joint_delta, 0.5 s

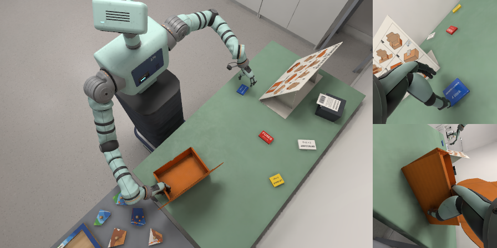R joints 20 29 15 83 99 -99 -67, 505 -344 27, 43 4 -90, 15 98 12, 3, tips 12 34 104, 18 50 104, 4 50 106. L joints -5 69 0 118 65 -69 55, 408 430 86, 0 0 -100, -99 -11 0, 67, tips 12 0 104, 18 -80 105, 3 -79 105. Torso joints 268. Base. Camera 704 -328 1143, -31 27 -91, 72 69 -4

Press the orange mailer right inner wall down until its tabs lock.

R500498500497495502495497t502514494i499492497m500493497 L508466470475457521483501t500500500i500500500m500500500 B500500500
